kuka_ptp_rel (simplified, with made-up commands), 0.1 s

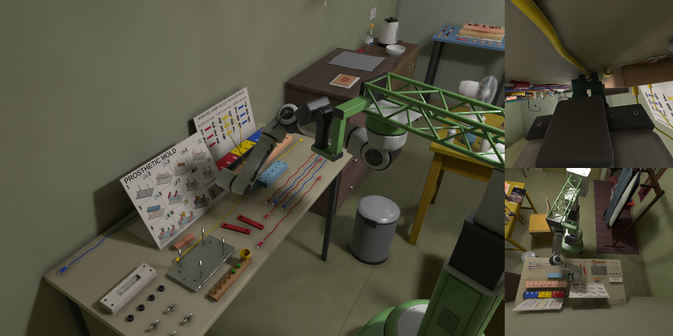R joints -9 96 -128 94 90 -102 -4, 793 201 19, 20 -74 -64, 97 26 0, 12. Torso joints 363. Base. Camera -275 1103 1086, 63 -53 -57, -65 -76 -1

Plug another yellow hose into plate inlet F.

GRIP(0.0)
